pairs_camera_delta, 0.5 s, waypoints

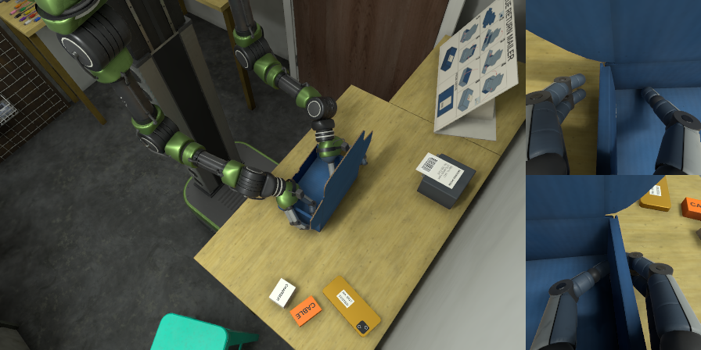R 148 149 1136, 61 77 17, -66 61 -43, 3, tips 0 -11 142, 12 10 146, -12 8 145. L 296 -10 1203, 70 65 30, -62 76 -19, 76, tips 0 48 146, 12 -45 147, -12 -46 147. Base. Camera 1913, -14 -50 -86

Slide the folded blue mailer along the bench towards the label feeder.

R: position x=+1 y=-1 z=+1 rotation rx=-0.1 ry=+0.3 rz=-0.5 grip=-3 thumb thumb_x=+0 thumb_y=+14 thumb_z=-7 index index_x=+0 index_y=-12 index_z=-5 middle middle_x=+0 middle_y=-13 middle_z=-6 | L: position x=+5 y=+3 z=+4 rotation rx=-1.0 ry=+1.0 rz=-0.3 grip=-3 thumb thumb_x=+0 thumb_y=-3 thumb_z=+0 index index_x=+0 index_y=+0 index_z=+0 middle middle_x=+0 middle_y=+0 middle_z=+0 | base forward=+80 left=+47 turn_left=+0.0
